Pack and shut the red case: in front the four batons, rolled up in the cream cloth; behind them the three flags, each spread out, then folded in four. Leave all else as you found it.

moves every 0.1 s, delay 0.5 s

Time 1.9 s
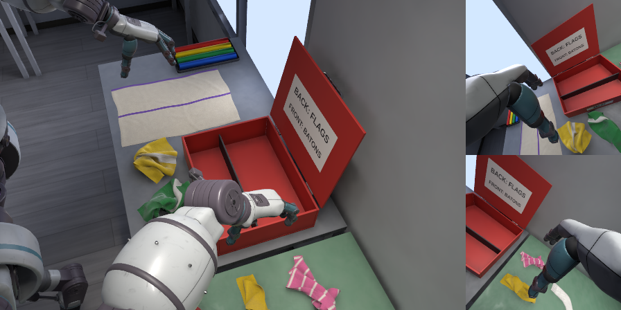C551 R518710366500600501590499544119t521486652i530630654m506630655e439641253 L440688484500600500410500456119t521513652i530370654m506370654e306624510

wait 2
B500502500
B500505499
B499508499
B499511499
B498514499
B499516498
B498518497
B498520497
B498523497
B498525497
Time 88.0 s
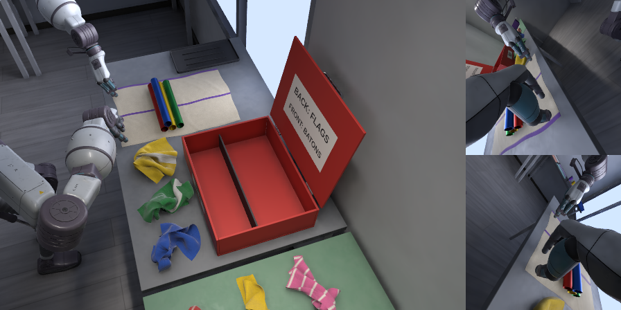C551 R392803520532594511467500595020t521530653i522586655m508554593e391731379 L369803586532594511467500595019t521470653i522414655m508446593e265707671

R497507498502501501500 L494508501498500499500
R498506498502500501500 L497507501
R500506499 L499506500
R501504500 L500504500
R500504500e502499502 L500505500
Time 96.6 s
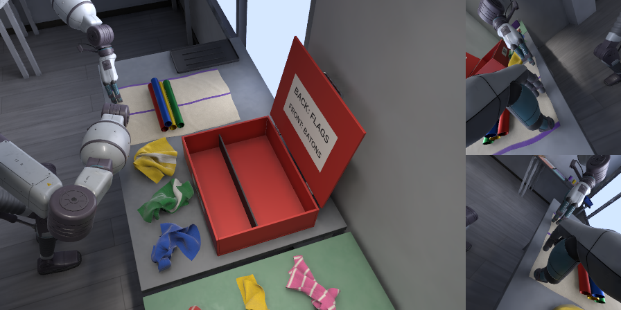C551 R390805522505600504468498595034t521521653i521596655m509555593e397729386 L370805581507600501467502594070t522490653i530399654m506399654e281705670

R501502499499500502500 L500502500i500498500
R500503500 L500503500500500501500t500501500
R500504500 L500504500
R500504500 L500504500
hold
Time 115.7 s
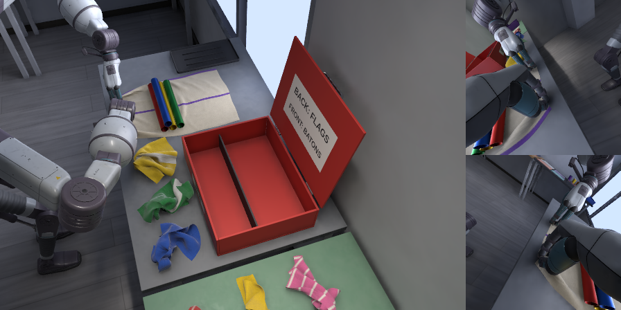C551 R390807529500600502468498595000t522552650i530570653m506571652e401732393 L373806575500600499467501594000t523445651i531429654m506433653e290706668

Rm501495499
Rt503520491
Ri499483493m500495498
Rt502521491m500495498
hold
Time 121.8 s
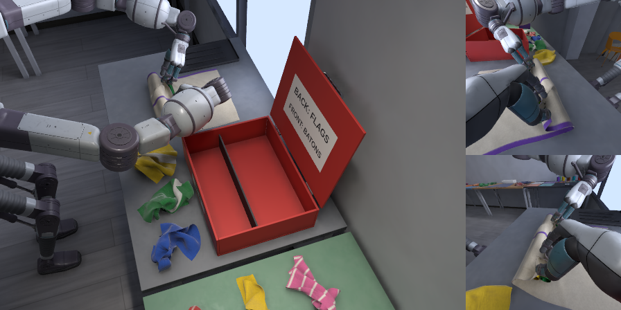C551 R444794543445582483468498595032t521532653i530584655m506584655e416734445 L425793598446582481468501595031t522468653i530416654m506417654e343721640

R515491498t500492500i500509500m500509500 L511491511i500493500
R515492498500501500500t500494500 L511492511500499500500m500496500
R516491501499506498500e502490500 L513491510502494499500
R517490503498511495500e503486491 L515491509505489497500e495487507
R517489505497514493500 L517490508507486496500
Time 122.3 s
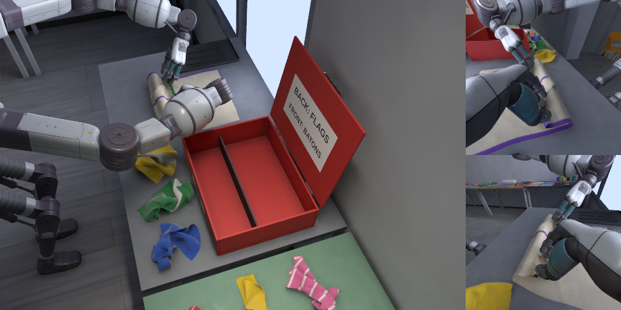C551 R447792542446582483468498595038t521529653i530587655m506587655e416733446 L426792601446582480468501595041t521473653i530411654m506411654e345721639

R516491506498515493500 L517491507507485496500
R517492506498515493500 L518493506506484496500
R519493507498515493500 L519494506506484495500
R518494508498515492500 L519495505506485495500
R517496507498515492500 L519496504506485495500e492486508
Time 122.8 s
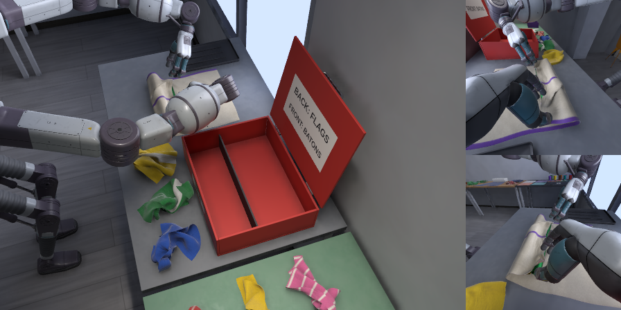C551 R456788543448584487480502598050t521523653i530593655m506593655e417728445 L434788606451584478456498590049t521477653i530407654m506407654e345717639

R517496507498515493500 L519497504507485496500
R517497507498515493500e501486491 L520496504507485495500
R518498508498516493500 L520498503506485495500
R518499508497516492500 L520499503506485495500
R517500509497515493500 L520501502507485496500
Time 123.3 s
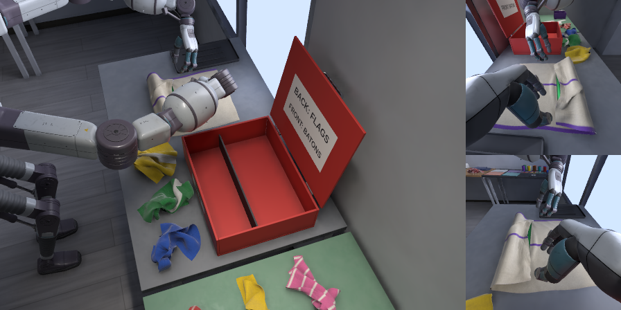C551 R465785547456590496506507600050t521523653i530593655m506593655e417724439 L444785608463590476434493575049t521477653i530407654m506407654e341712643

R517501509498514493500 L520501501507485496500
R517502509498515492500 L520502501507485496500
R517504509498515492500e501485501 L520503500506485495500e501484499
R516504510498515492500 L520505500507485495500
R516505509497515493500 L519506500507485495500
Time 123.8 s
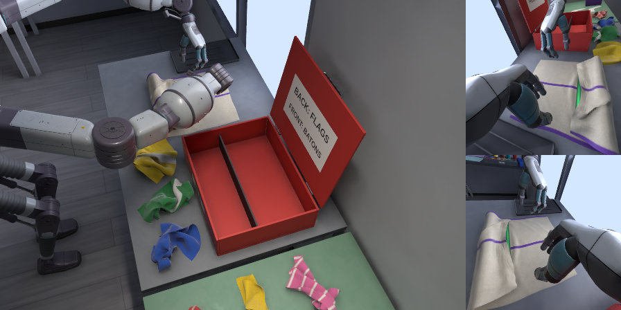C551 R474784551467594502533510594050t521523653i530593655m506594655e418718436 L454784610475594478416490554049t521477653i530407654m506407654e339706645

R515508509497515493500 L519508500507485496500
R515510509497515493500 L518509500507485496500
R514512509497515492500 L518511500507485496500
R513513508497515492500e501486515 L516513500507485496500
R510515507497515492500e501487517 L514515499507485496500e516484483
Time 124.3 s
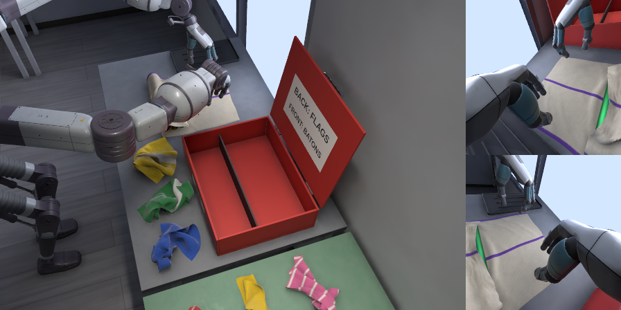C551 R483786556479598505557508582050t521523653i530593655m506594655e418711438 L465786611486598484405492530049t521477653i530407654m506407654e341699643

R508517507497515493500e501490519 L513516499508485495500e515489482
R506520505497515493500 L510519499508485495500e514492484
R504520504497514493500 L507520499507486496500e514497485
R502513502498509495500 L504513499505491497500e508499491
L502504499e504500496
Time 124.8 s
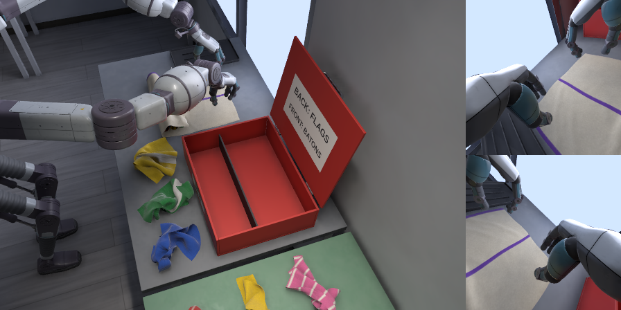C551 R491792559492600504577504564050t521523653i530593655m506594655e419705445 L473792611495600492400496503049t521477653i530407654m506407654e347691636

L500500500501499500500e501498498
L499501500e500499499
hold
hold
R499507500t500499500i500501500m500501500 L499507500t500501500i500499500m500499500e498511504
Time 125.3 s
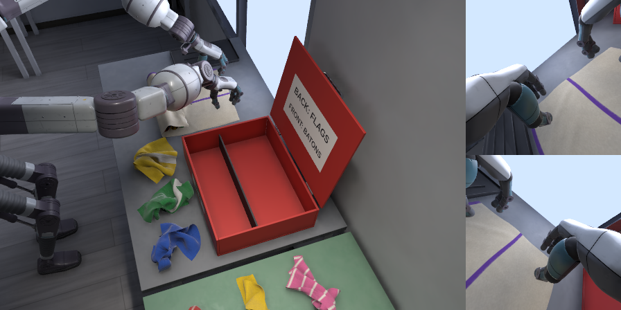C551 R493798561501600501587499549050t521523653i530593655m506594655e419704452 L477798611502600500401502485049t521477653i530407654m506407654e352690631

R497515500500500499500 L498514499e496520507
R497519500 L498518500500500499500e495525509
R498518500 L499517500t500501500e493524509
R499514499 L498513500e496521507
R499507499 L499507499e496515505
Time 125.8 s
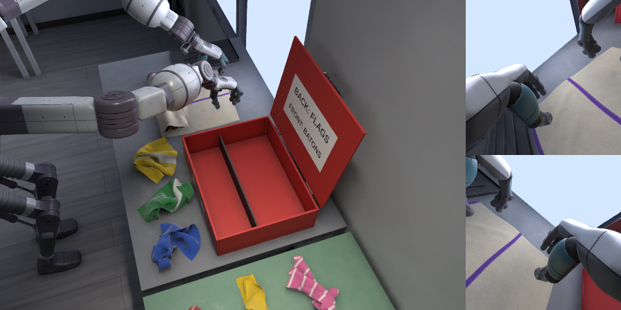C551 R493799561501600501587498549051t521523653i530593655m506594655e419705452 L477799611501600500401501485049t521477653i530407654m506407654e352691631

R500503499 L500503499e496511504
R500504500 L500504500e497511503
R500504500
hold
hold
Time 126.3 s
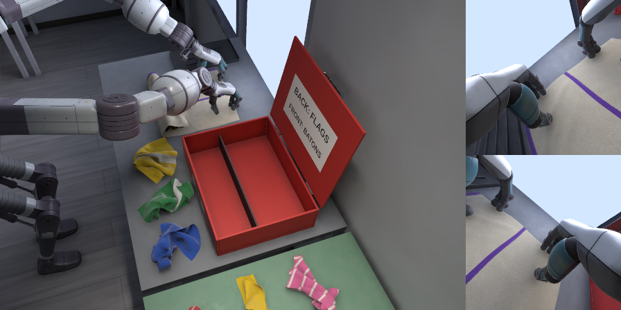C551 R492806561502600501587498549052t521522653i530594655m506594655e419709453 L476806611502600500401502485051t521478653i530406654m506406654e350701635

R501502500 L500502500
R501501500t501501500i500498500m500498499 Lt500499500i500501500m500501500
R500501500t501504500 Lt500495500i500503500
R499501499t501510499i500494499m500496499 L499501500t501488498i500507499m500504499
R499501499t502518497i500489498m500494499 L498501500t502479496i500513498m500507498
R499501499t501519496i500488498m500493499 L498501500t502479495i499513497m500508498
R498501499t501515497i500490499m500493499 Lt499507502i500497501m500499501
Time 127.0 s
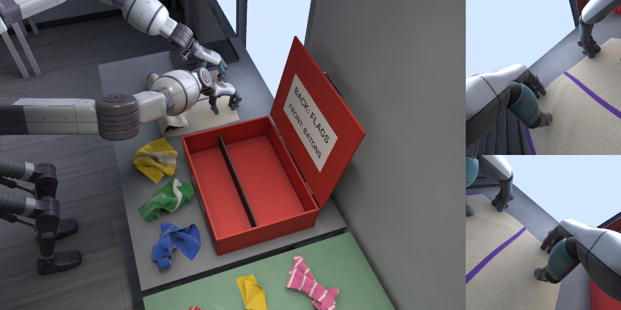C551 R492806561502600501587498549052t521522653i530594655m506594655e419709453 L476806611502600500401502485051t521478653i530406654m506406654e349704636

R498500499t499490503i500505502m500501501 L498500500t499511503i500495502m500497502
R498499499m500502501 Lt499513503i500493502m500499501
R498499499t499489502i500505501m500501501 L497501500t500504501i500499500m500501500
Rt499494501 L498501500t499500500m500499500
R499501499t499499500i500498500 L498501500t500493499i500505499m500501500
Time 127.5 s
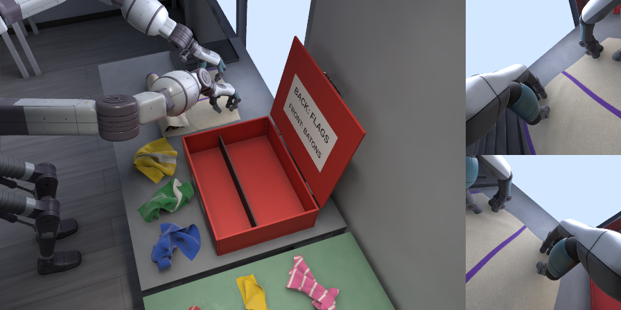C551 R491807560502600501587498549020t523543650i530580653m506585653e419709452 L475807611502600500401502485022t523459650i529419652m506413653e349704636

R499501499t499502500i500499500 L498501500t501484497i500510498m500505499
R498501499t500508499i500496500m500499500 L498501500t502475493i500516496m500509498
R498501499t501517497i500491498m500496499 L498500500t502476492i500515496m500509497
R498501499t501519495i500489497m500494498 Lt501487496m500506499
Rt502521493i500486496m500491498 L498500499t498520506i500490504m500498502
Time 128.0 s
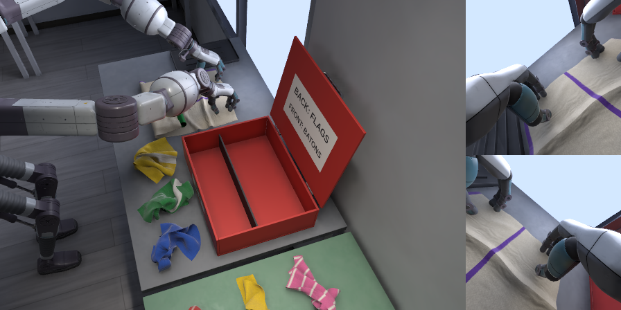C551 R490806560502600501587498549035t522530653i530586654m506586654e419708451 L474806610502600500401502485034t522468652i530414654m506411654e348703637

R498500499t499489503i500504502m500500501 L498500499t498521507m500498503
Rm500502502 Lm500498502
Lt499507502
Lt499504501
Ri500499500m500498500 Lt499501500i500501500m500502500
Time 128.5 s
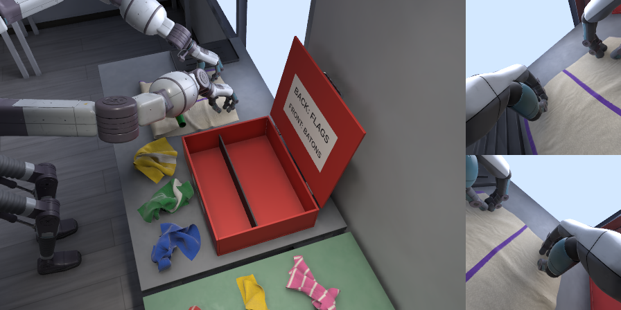C551 R490807559502600501587498549004t523552648i530573651m506580652e419708450 L473807610502600500401502485003t523448648i530427651m506421653e347703638

Ri500499500
Rt499501500 L499501500t500498500
R499501500i500499500 Lt500499500
R499501499t500508498i500495498m500498499 L499501500t500493498i500504499m500502499
Rt500499500i500499500m500500501 Lt501486496i500509497m500505498
Rt500505499i500496499m500498499 Lt502481494i500512496m500507497
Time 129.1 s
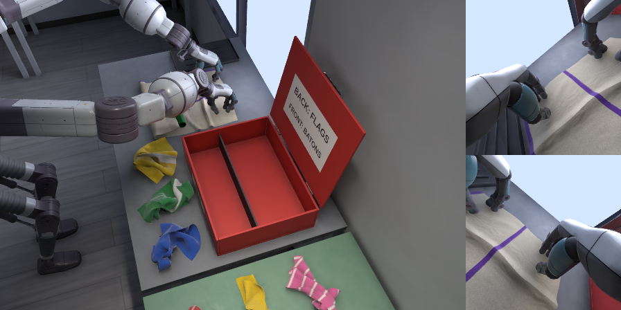C551 R489806559502600501587498549024t522536653i530580655m506581654e419708450 L473806610502600500401502485025t522465653i530419654m506420655e347703638

Rt501510497i500493498m500496498
Rt501517495i500489497m500494498 Lt499511504i500492503m500497502
Rt502519493i500488496m500493498 Li500491504
Rt499489504i500507503m500503502 L499500500t499505502i500497501m500499501
R499500500t499489504i500506502m500503502 Lt499504501i500500501m500500501
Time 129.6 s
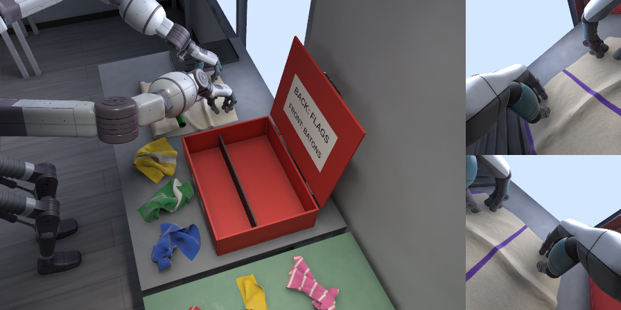C551 R489807559502600501587498549018t522540652i530577654m506579655e419708449 L472807610502600500401502485008t522454650i530426652m506424653e347703638

Rt499487504i500507502
Ri500503501
Rt500495501 Lt500503501
Rt500499500i500501500m500501500 Lt500499500i500502499m500501499
Rt500504500i500498500m500499500 Lt500494499i500505499m500503499
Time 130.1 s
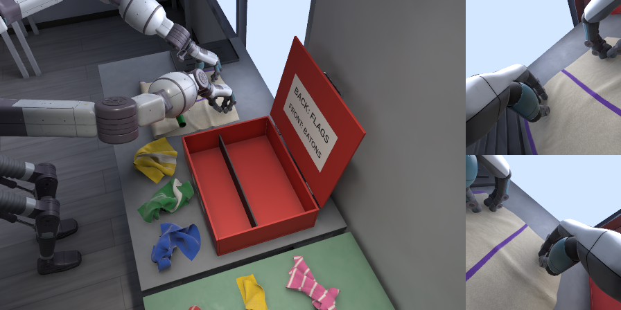C551 R489807559502600501587498549005t522548651i530572653m506575653e419708449 L472806610502600500401502485013t522457652i530424654m506424654e347703638

Rt500500501i500499500 Lt501490497i500507498m500504498
Rt500503500i500498500 L500501500t501490497i500506498m500504499
R500501499t501513496i500490497m500495498 Lt501488496i500508497m500505498
Rt499500500i500498500m500498500 L499500500t501490497i500507498
Rt500506499i500497499m500498500 Lt499509503i500494502m500497501
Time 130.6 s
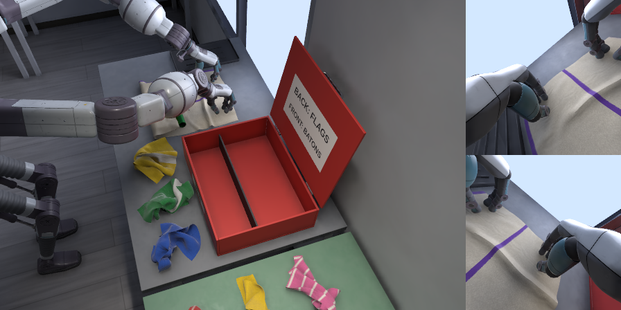C551 R489806559502600501587498549015t522541653i530576654m506576654e419708449 L472806610502600500401502485012t521458653i530426654m506424654e347703638

Rt499494502i500504501m500501501 Lt500503502i500498501m500499502
R499500500t501500500i500499500 Lt499509503i500495502m500497502
Rt501507498i500494499m500497499 Lt500504501i500499501m500501501
Rt502515495i500489497m500494498 Lt500497499i500502499m500501499
Lt501488497i500507498m500503499
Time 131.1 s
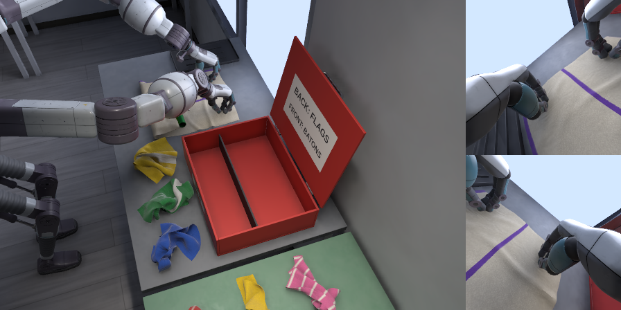C551 R489807559502600501587498549004t522548652i530571654m506573654e419708449 L472807610502600500401502485000t522448650i530431653m506430652e346703639

Rt499492502i500504501m500502501 L499501500t501487496i500507497m500503498
R499500500m500504502 Lt502484494i500509496m501505498
Rt500497501i500501500m500502501 L499500500t502485494i499510496m501505498
Rt500497501i500501501m500500501 Lt500508503i500498502m500499502
Rt500502500i500499500m500499500 Lt500504502i500498501m500497502
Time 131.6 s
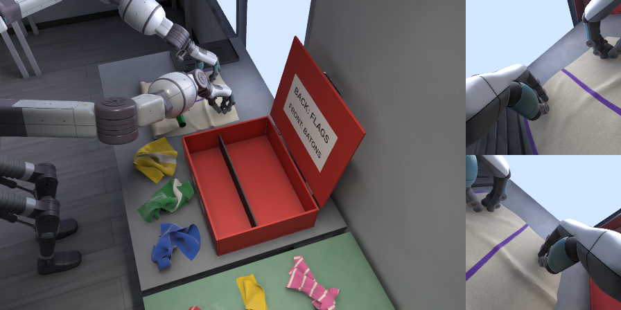C551 R488807559502600501587498549000t522553650i530567653m506568652e419708449 L472807610502600500401502485000t522450651i530431653m506429653e346703639

Rt501510497i500494498m500497499 Lt501494498i500505498m500501500
Rt502517494i499489496m500494497 Lt500505501i500499501m500499501
Rt503523491i499486494m501492497 Lt500503502i500500501m500502501
R499500499t503521491i499485494m501494497 L499500500t500501502i500502501m500503501
Rt500494503i500501502m500502503 Li500503500m500504500
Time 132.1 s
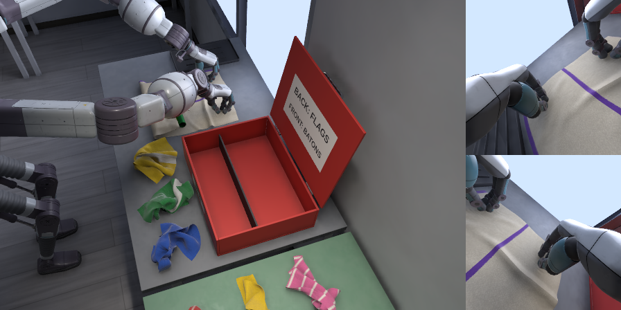C551 R488807559502600501587498549003t522547652i530570654m506571654e419708449 L472807610502600500401502485000t521449652i530431654m506431653e346703639

Rt500496503i500499502m499500503 Lt500497500i500504500m500505500
Ri500497500m499499502 Lt500496500i500505500m500505500
Rt501502501i500494500m500495500 Li500506500
Rt501504500i500494499m500495500 Lt500498499i500505499m500500499
Rt501504499m500498499 Lt501487495i499510496m500504497
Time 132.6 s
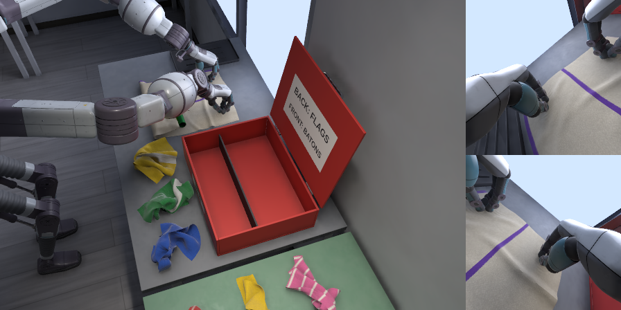C551 R488807558502600501587498549000t521554651i529568654m506565652e419708448 L471806610502600500401502485000t521449653i530432655m506435654e346703639

Rt502517494i500488495m501494497 Lt503475490i499517493m500508496
Rt504529488i499482492m501491495 Lt504468486i498521490m501511495
Rt505534485i499480490m501490495
Ri499481491
Li495518491
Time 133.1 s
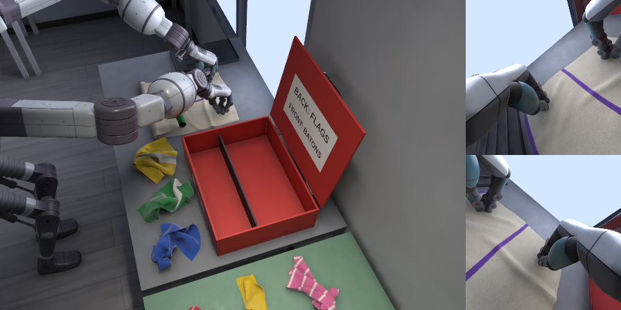C551 R488806558502600501587498549000t520550654i530563655m506562655e419708448 L471806610502600500401502485000t521448653i530436655m506438654e346703639

Rt506532486
Li497519491
L500501500
hold
hold
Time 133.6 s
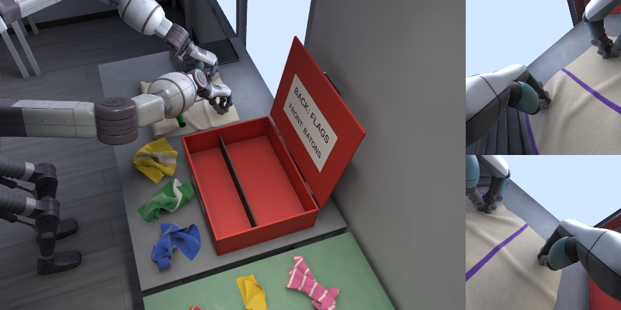C551 R488806558502600501587498549000t520553653i530563655m506560654e419708448 L471806610502600500401502485000t521445653i532437655m507439654e346703639

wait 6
R498491499t505527488i498484492m500494496 L498491499t506475489i503520492m500507496
R494481498t503517494i499489495m500497498e500486492 L494481498t504485494i503514494m500504497
R486471496501501500500t502501499i500500499m500505500e500480486 L486471495t502501499i501500499m499495499e487479510
R476471493t502492500i501510501m500509501e499479481 L477470492500499500500t501511501i497492500m499492500e483476512
R470473489500501500500t502488500i500508500m500512501e498481478 L470473490500498500500t501514501i499490501m500491501
R467479488500501500500t501486501i500509500m500513501e497483477 L466479488t501515501i500487501m500486501
R464484488500502500500t500487500i500510499m500512500e497487479 L463485487500499500500t500513501i500488500m500486501
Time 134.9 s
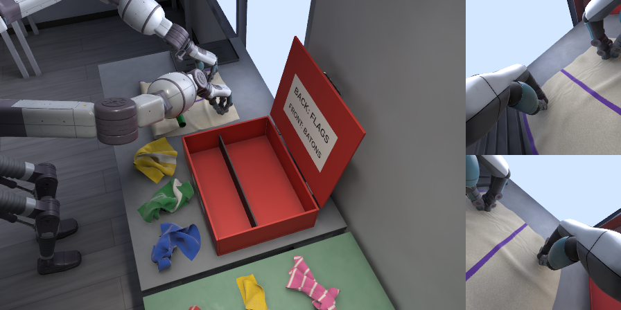C551 R487805558502600501587498549000t519553653i528564655m505561654e419706447 L471805610502600500401502485000t520445653i532436655m507439654e344701640

R463487488t500488500i500512500m500511500e496487478 L463487486500499500500t500512500i500489499m500487500
R462488488499501501500t500489500i500513500m500511500 L462489486500498501500t500511500i500489499m500489500
R461490487499501501500t500489500i500512500m500511500 L462489486t500511500i500489500m500489500
R460492487t500489500i500511500m500511500e496493481 L461491486500499501500t500511500i500489500m500489500
R461493487500502501500t500488500i500511500m500511500e496493483 L461493486499499500500t500512500i500489500m500489500
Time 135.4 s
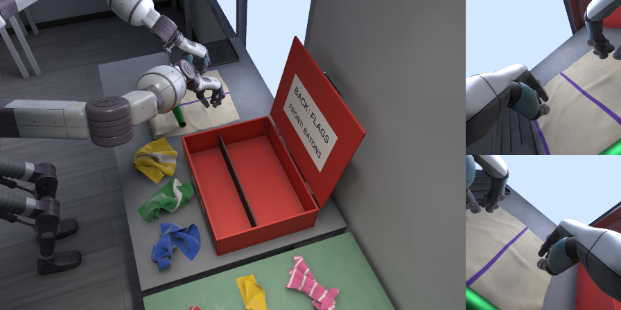C551 R474792554503600502588496547014t521540653i530574655m505576655e418697436 L457792605503600500402503483015t521460653i530423655m506425654e334691648

R461493488t500488500i500511500m500511500e496493484 L461495486t500512500i500489500m500489500
R461495487t500488500i500511500m500511500e496495485 L461495487500499501500t500511500i500489500m500489500
R460496487499501500500t500489500i500511500m500511500e497498489 L460497486500498501500t500511500i500489500m500489500
R461498486t500489500i500510500m500511500e497499489 L460498485t501511500i500489500m500489500e481499509
R460500486499502500500t500489500i500510500m500511500e498500490 L460501486500499501500t501511500i500490500m500489500e484500509
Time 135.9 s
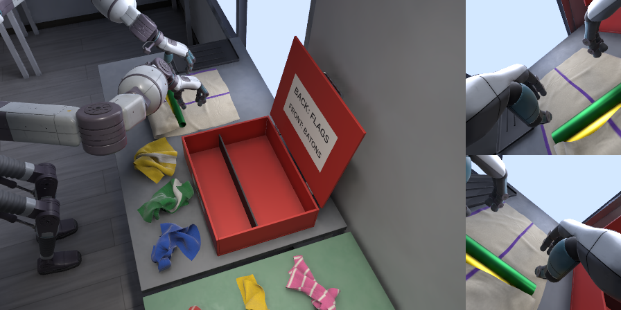C551 R455787548503600502589496545050t521523653i530594655m505594655e416693426 L438787598504600501402504480051t521477654i530406655m506406655e322689655

R461499488t500489500i500510500m500511500e498498492 L462498486500499500500t500511500i500490500m500489500e485498508
R460506487500501501500t500489500i500511500m501510500e499503494 L460505486500498501500t500511500i500491500m500489500e486505508
R464506488500501501500t501489500i500509500m501510500e499504494 L463506487t500511499i500489500m500489500e486506507
R476504491t501490499i500510499m500510500 L476504492t500509498i500492499m500491500e491504504
L491501497e496500502
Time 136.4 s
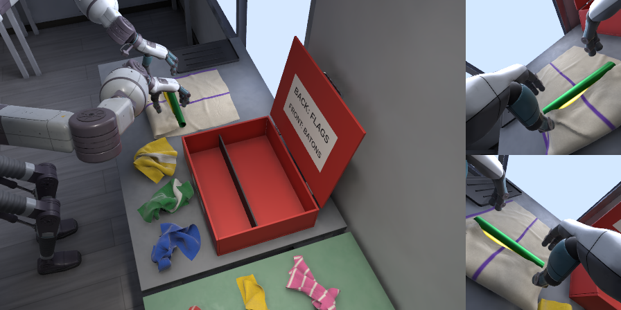C551 R435785541504600502590496543086t521505653i530611655m505611655e414692419 L418785591504600500403504478087t521495654i530388655m506388655e311689660

Li499497499e501500500
Lm500499500
Li500499500
hold
hold
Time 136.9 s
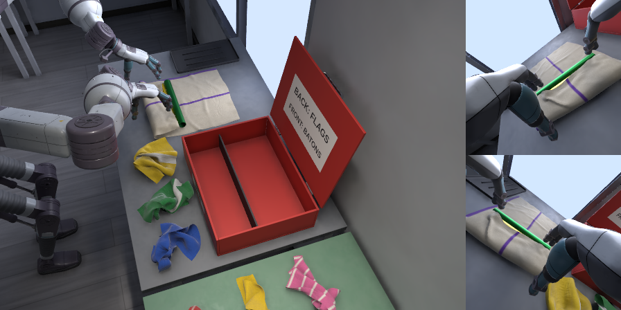C551 R419786536504600502591496541119t522488652i530629654m506628655e413693416 L402786585504600501403504476119t521512652i530372654m506371655e305691663

hold
L500499500
hold
hold
hold
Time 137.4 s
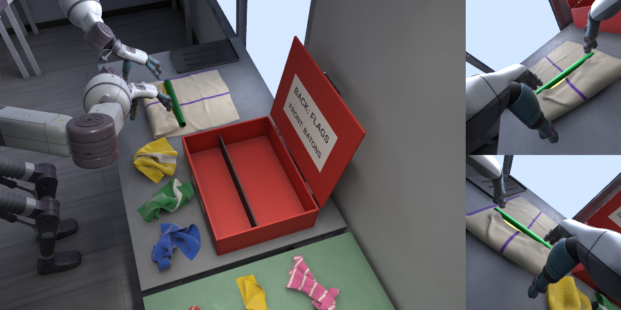C551 R419786536503600502591496541119t522486652i530629654m506630655e413693417 L402786585503600501403503476119t521514652i530370653m506370655e306691663

Lt500501499i500498499
Lt501509497i500489495m500494497
Lt498518491i500479488m500488492
Lt501524485i500473481m500478484
Lt501521482i500479481m500478483
Lt502512488m500486488
Lt501506493i500495494m500491492
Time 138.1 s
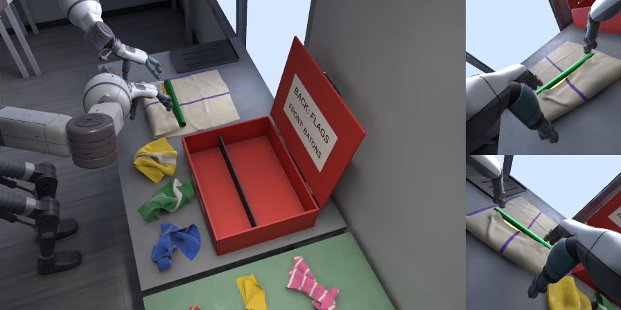C551 R419786536503600502591496541119t522486652i530629654m506630655e413693417 L402786585503600501403503476119t521516651i530370653m506369654e306691663

Lt499502497
hold
Rt500499500i500503499
Rt500492497i500511495m500506497
Rt498482491i500520489m500511492
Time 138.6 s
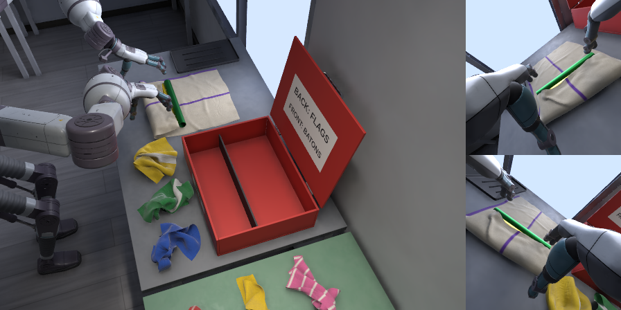C551 R419786536503600502591496541119t522486652i530629654m506630655e413693417 L402786585503600501403503476119t522544631i530341631m505343634e306691663

Rt500476484i500524482m500522484
Rt501478483i500523482m500522483
Rt500487488m500514488
Rt497494494i500506492m500509492
Rt499498497i500502496
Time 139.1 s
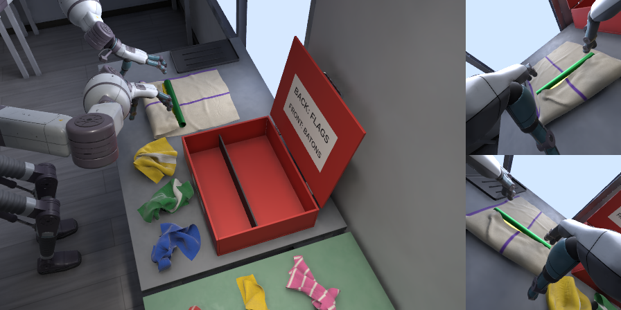C551 R419786536503600502591496541119t521478648i530637651m506635651e413693417 L402786585503600501403503476119t521544630i530340631m505340632e306691663

Rt501499498
B504500500
B516500500
B531500500
B539500499
